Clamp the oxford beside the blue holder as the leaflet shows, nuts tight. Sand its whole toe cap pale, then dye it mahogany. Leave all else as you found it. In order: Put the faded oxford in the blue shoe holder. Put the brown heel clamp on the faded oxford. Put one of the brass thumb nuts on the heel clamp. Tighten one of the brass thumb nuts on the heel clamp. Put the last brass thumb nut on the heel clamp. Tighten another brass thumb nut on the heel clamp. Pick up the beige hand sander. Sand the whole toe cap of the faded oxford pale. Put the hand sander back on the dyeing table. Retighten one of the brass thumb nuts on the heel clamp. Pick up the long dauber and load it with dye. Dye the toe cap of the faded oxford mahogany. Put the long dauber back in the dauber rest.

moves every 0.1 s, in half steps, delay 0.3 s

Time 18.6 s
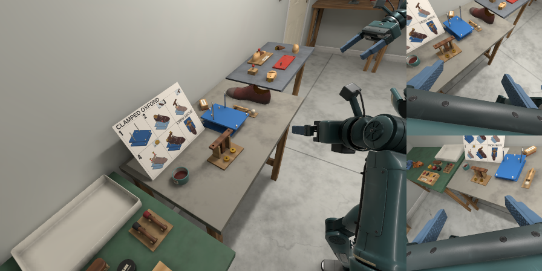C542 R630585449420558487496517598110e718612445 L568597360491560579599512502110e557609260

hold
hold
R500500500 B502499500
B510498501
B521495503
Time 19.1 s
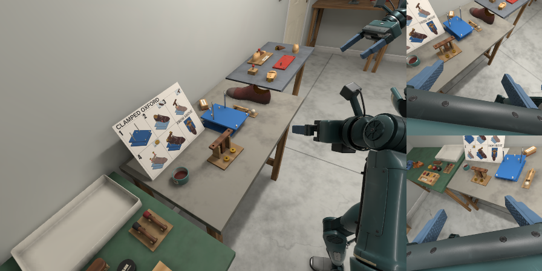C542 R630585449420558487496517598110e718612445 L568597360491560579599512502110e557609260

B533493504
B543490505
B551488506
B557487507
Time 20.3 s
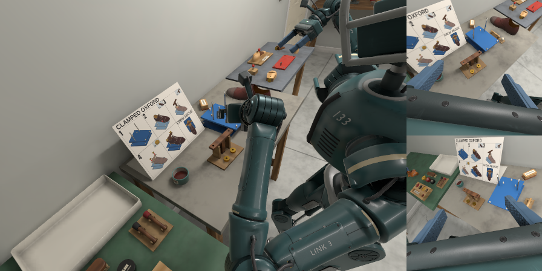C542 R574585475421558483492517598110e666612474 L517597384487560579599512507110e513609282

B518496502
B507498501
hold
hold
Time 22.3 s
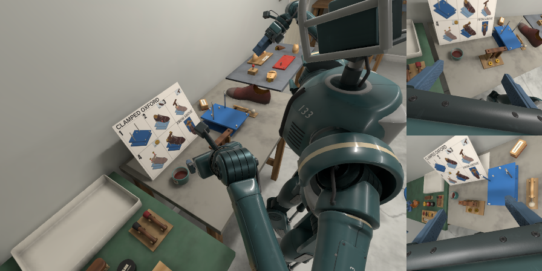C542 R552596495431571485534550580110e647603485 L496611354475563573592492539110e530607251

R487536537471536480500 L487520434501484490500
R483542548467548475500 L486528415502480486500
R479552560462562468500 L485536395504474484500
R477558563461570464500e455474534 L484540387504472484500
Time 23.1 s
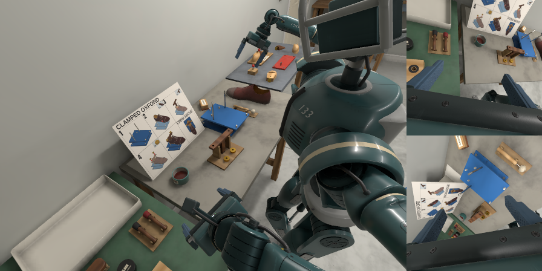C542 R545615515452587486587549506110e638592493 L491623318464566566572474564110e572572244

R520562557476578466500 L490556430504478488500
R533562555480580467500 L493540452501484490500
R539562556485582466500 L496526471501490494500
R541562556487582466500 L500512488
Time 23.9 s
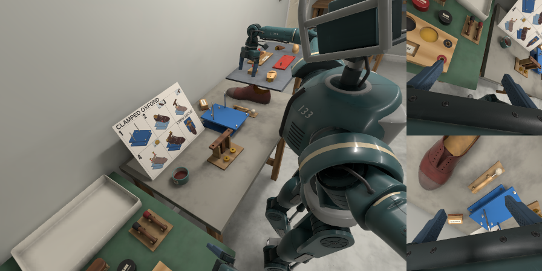C542 R552642540487598489539495408110e621590502 L487640292458569559549462579110e578573244

R530548543506564475500
R525540536505554478500
R522532529503546482500
R517524523502536486500
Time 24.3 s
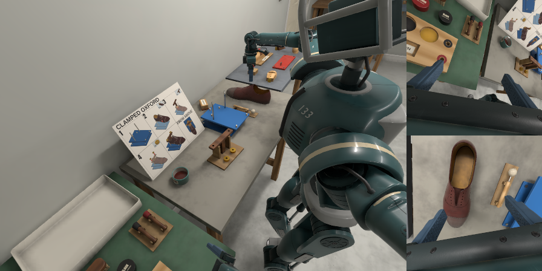C542 R560654551504600492481493402110e614592504 L487640292458569559549463579110e578573245

R512518516503526490500
R509512509503516494500
R503506505500508498500
R501502504
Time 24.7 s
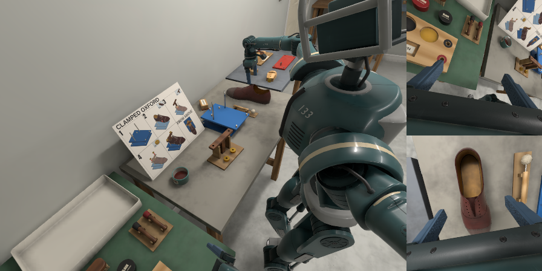C542 R565661557513599491451499413110e607596506 L487640292458569559549463579110e578573245

hold
R500500500
hold
hold
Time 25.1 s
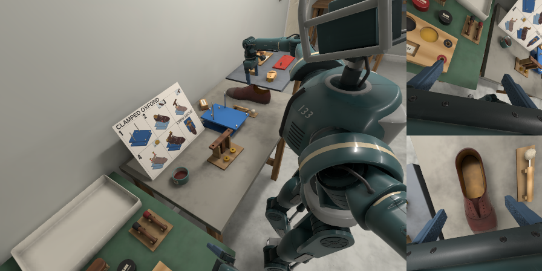C542 R565662558514599491446500416110e605597506 L487640292458569559549463579110e578573245

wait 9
R500502500e498502502
Re498502502
Re498500500
Re500500500
Re500500500
R502500500e500500500
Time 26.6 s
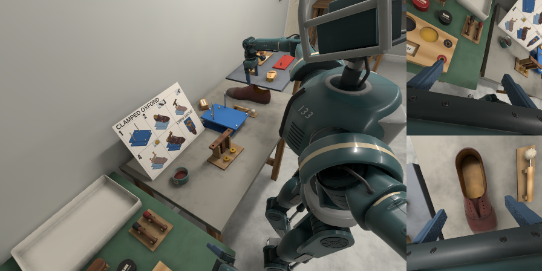C542 R565662558514599491446500416110e605597506 L487640292458569559549463579110e578573245

Re500500500
Re498502500
R500498500e498502502
Re498502502
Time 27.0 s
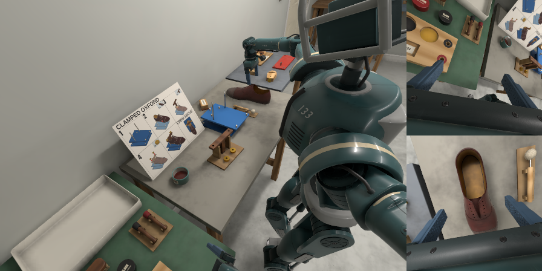C542 R566663558514599491446500416110e605597506 L487640292458569559549463579110e578573245

Re498500500
Re498500500
Re498500500
R500500500e498502500
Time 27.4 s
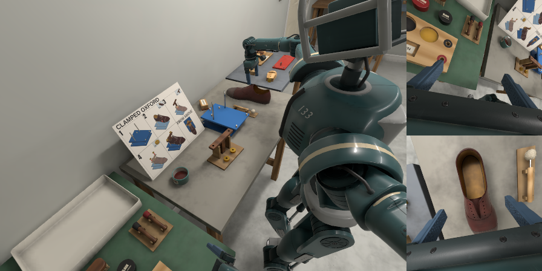C542 R566662558514599491446500416110e605597506 L487640292458569559549463579110e578573245

Re498502500
Re498500500
Re498502500
Re498500500
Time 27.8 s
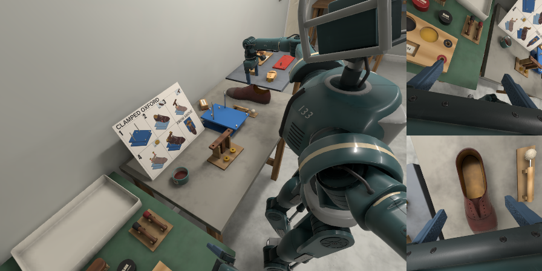C542 R566662558514599491446500416110e605597506 L487640292458569559549463579110e578573245

Re498504500
Re498502500
R500500500e500502500
Re498502500
hold
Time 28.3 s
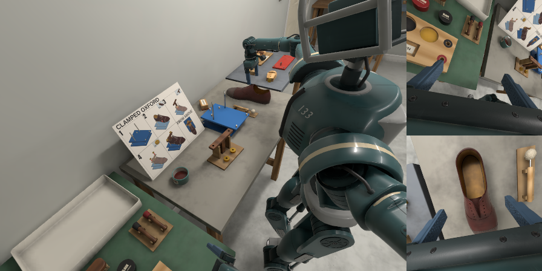C542 R566662558514599491446500416110e605597506 L487640292458569559549463579110e578573245

hold
R500518500
R500540500
R498560500
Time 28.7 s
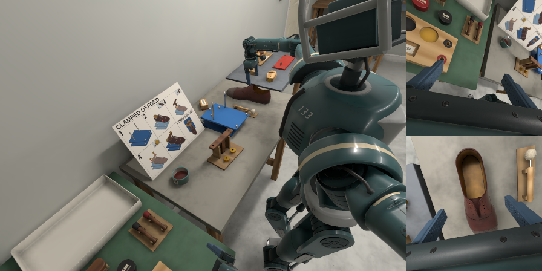C542 R566662558514599491446500416110e605597506 L487640292458569559549463579110e578573245

R498570500
R500576500
R500572500502500500500
R500560502
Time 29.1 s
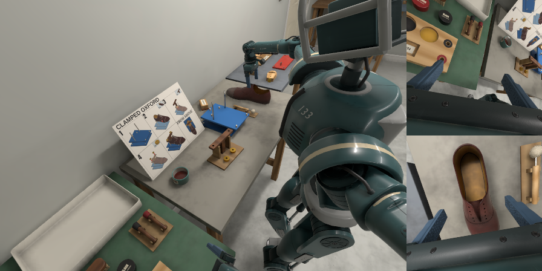C542 R565672558514599491446500416110e603600507 L487640292458569559549463579110e578573245

R500546502
R500534500
R500522500
R500512500
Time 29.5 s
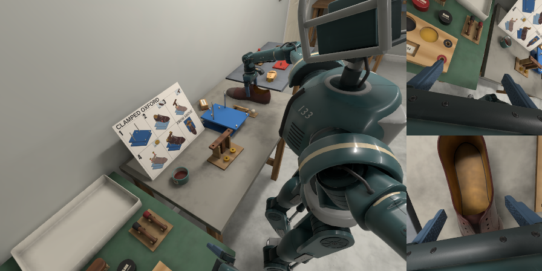C542 R565685559514599492446501416110e599605506 L487640292458569559549463579110e578573245

hold
hold
R500500500500500500460
R500500500500500500460
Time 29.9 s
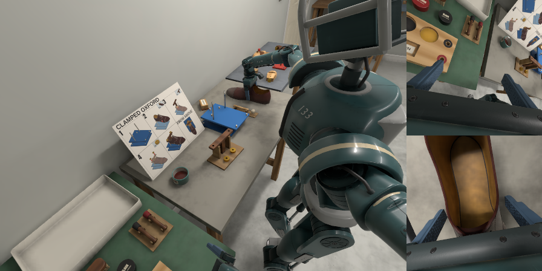C542 R565690559514599492446501416110e597608506 L487640292458569559549463579110e578573245

R500500500500500500460
R500500500500500500460
R500498500500500500460
R500500500500500500460
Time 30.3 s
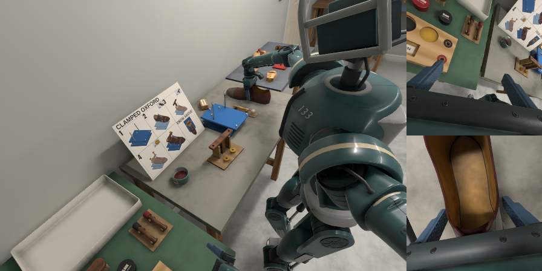C542 R565690559514599492446501416097e597608506 L487640292458569559549463579110e578573245

R500500500500500500490
R500500500500500500490
R498500500500500500490
R498500500500500500490
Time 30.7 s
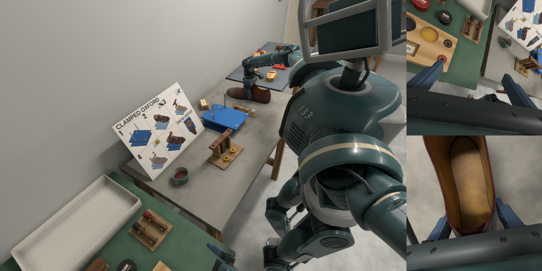C542 R566690559514599492446501416070e597608506 L487640292458569559549463579110e578573245

R500500500500500500490
hold
hold
hold
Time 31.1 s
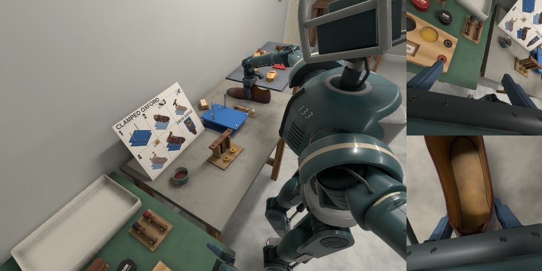C542 R565690559514599492446501416068e597608506 L487640292458569559549463579110e578573245

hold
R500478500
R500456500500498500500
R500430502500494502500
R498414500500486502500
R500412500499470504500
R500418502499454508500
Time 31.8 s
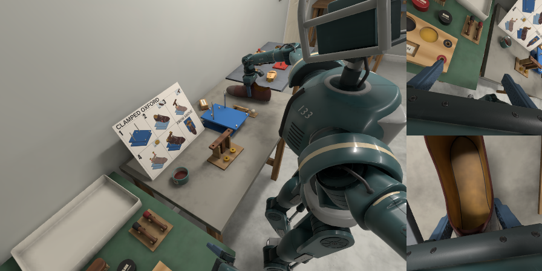C542 R565682559515599492448501415068e600603507 L487639292458569559549463579110e578573245

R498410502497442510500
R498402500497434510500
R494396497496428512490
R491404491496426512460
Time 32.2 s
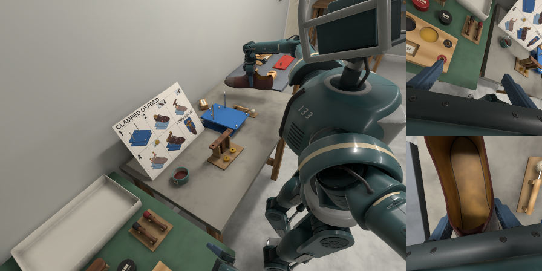C542 R565666559513599495471498404068e606597506 L487640292458569559549463579110e578573245

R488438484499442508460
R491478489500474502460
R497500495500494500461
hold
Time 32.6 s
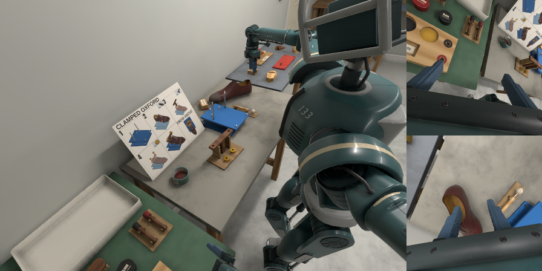C542 R564645557507600498524496403044e612592505 L487640292458569559549463579110e578573245

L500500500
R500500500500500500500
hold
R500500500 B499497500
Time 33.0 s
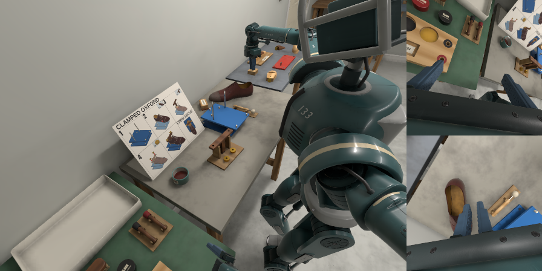C542 R563644556507600498530496405008e613590505 L487640292458569559549463579110e578573245

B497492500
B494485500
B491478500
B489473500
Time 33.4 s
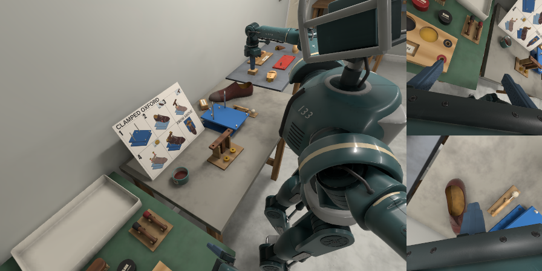C542 R564643557507600498531496405000e614590506 L488640293458569559549462579110e579573246

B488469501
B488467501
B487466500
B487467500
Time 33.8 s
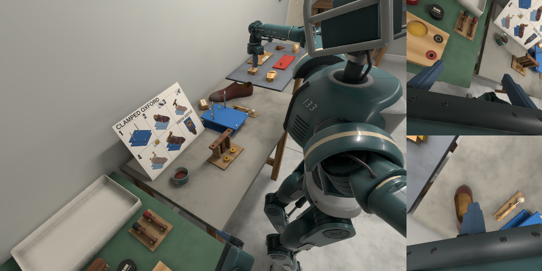C542 R571644567507600498531496405000e621590516 L495640303458569559549463579110e586573255

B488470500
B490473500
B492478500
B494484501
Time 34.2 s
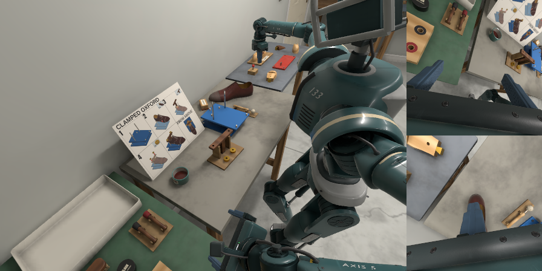C542 R580644580507600498531496405000e629590528 L504639316458569559549463579110e595573268

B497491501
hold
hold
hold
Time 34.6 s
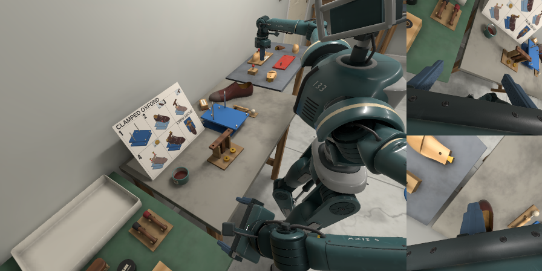C542 R584644586507600498531496405000e633590534 L508639322457569558548463579110e599573274

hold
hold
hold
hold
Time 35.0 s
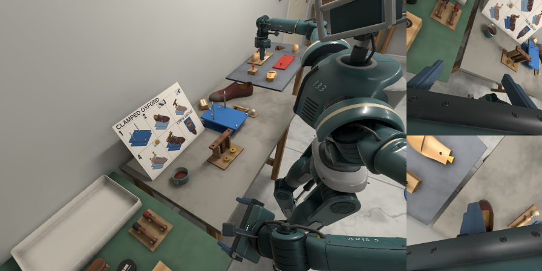C542 R583644586507600498531496405000e633590535 L508640322457569559548463579110e599573275

R485506494500502498510
R463514487500504498535
R437526477503506496500
R419534470503508494540
R404540466503510492540
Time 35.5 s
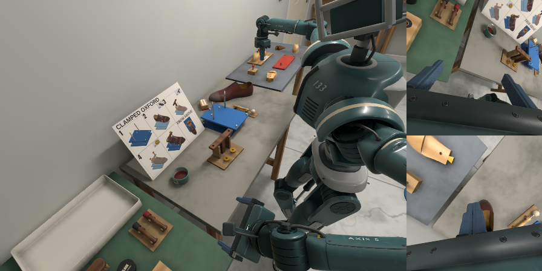C542 R582644586507600498530496405004e633591535 L508640322457569559548463579110e599573275

R398540465503512494540
R396542463505512495540
R402540464505510493540
R416534468503508494540
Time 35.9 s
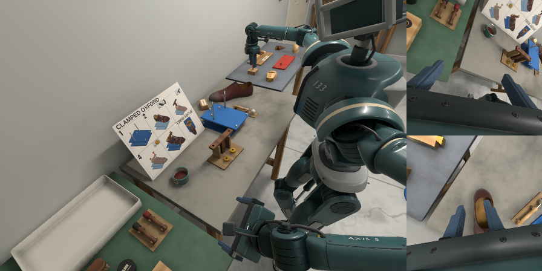C542 R566651580511599499524497403040e621599537 L508640322457569559548463579110e599573275

R435526477503508496540
R460516486502504498534
R479508493502502498500
R492502497
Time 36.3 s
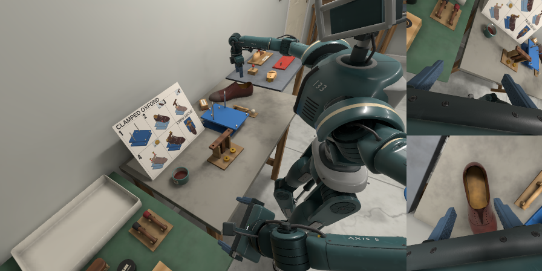C542 R543660572516599501516498401080e599609535 L508640322458569559548463579110e599573275

hold
hold
hold
R500520502
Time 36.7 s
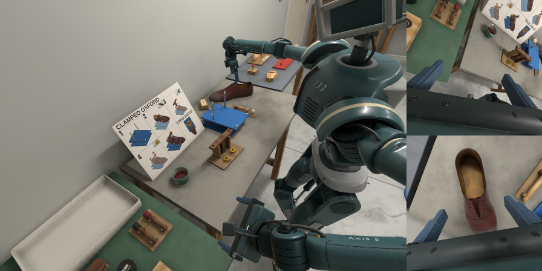C542 R539662570517598502514499401110e596610534 L508640322457569559548463579110e599573275

R500542502
R502562500
R502570500
R500576500
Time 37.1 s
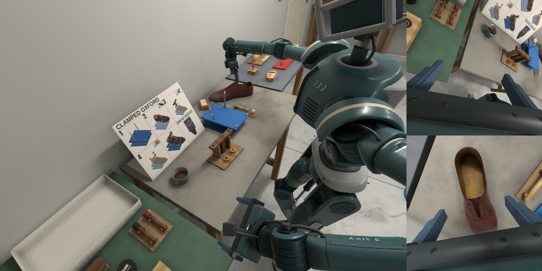C542 R539665570517599502514499401110e596610534 L508640322457569559548463579110e599573275

R500574500
R500562500
R500546500
R500532500
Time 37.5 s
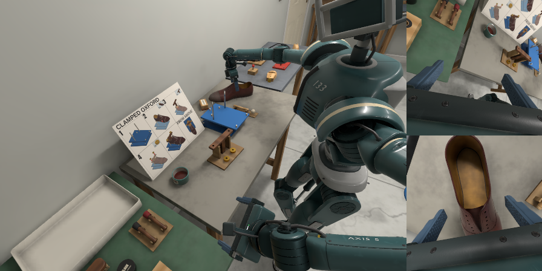C542 R539682570517598502514499401110e593617532 L508640322457569559548463579110e599573275

R500524500
R500512500
R500504500
hold
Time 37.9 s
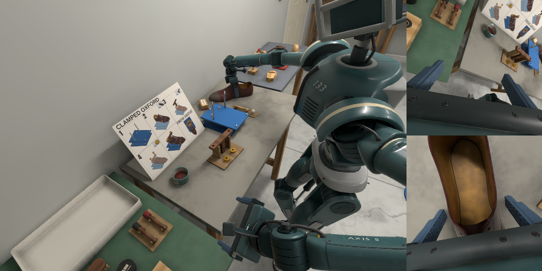C542 R539689570517598502514499401110e592620530 L508640322457569559548463579110e599573275

R500500500500500502460
R500500500500500502460
R500500500500500500460
R500500500500500500460
R500500500500500500460
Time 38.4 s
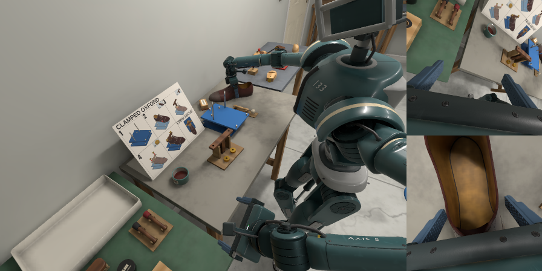C542 R539691570517599502514500401106e592620530 L508640322457569559548463579110e599573275

R500500500500500500460
R500500500500500500490
R500500500500500500490
R500500500500500500490
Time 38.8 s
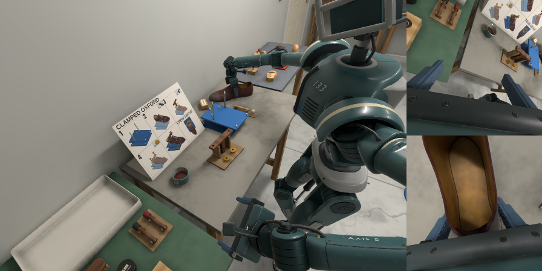C542 R539691571516599502514500401075e592620530 L508640322457569559548463579110e599573275

R500500500500500500490
R500500500500500500490
hold
hold
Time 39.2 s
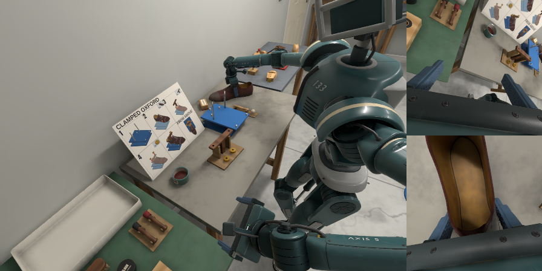C542 R539691571517599502514499401068e592620530 L508640322457569559548463579110e599573275

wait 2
R500480500
R500458500
R498430500500496500500
R498410500498490502500
R500396500497478504500
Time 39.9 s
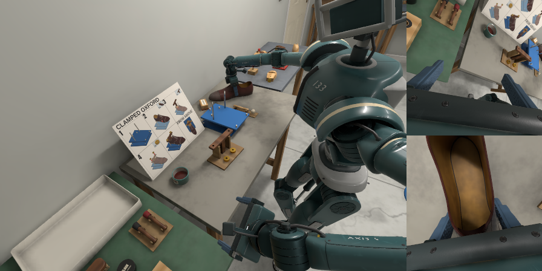C542 R539688570517599502514500401068e592620530 L508640322458569559548463579110e599573275

R500388502497468504500
R500384500497462504500
R498384500495460503500
R498384500495460503500
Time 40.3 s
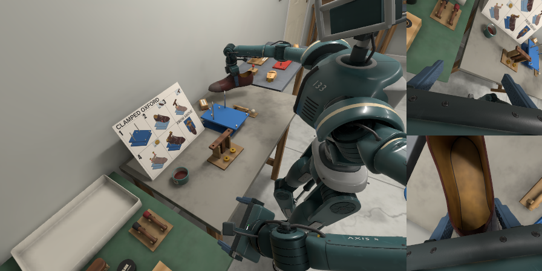C542 R539669571515599503526499403068e596613533 L508640322457569559548463579110e599573275

R498386500497462504500
R500386502497462504500
R498386500497460504500e488456500
R494392487497458504500e496440501 Le500500500
